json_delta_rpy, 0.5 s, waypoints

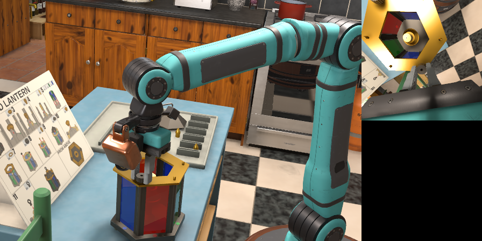R 654 199 190, 0 0 -100, -75 66 0, 24. Camera 789 1118 731, -21 -89 -39, -98 19 8

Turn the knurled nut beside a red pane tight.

{"arm": {"position": {"x": -0.2, "y": -0.5, "z": -0.5}, "rotation": {"roll": -0.1, "pitch": 0.0, "yaw": -69.7}, "grip": 0.00}}
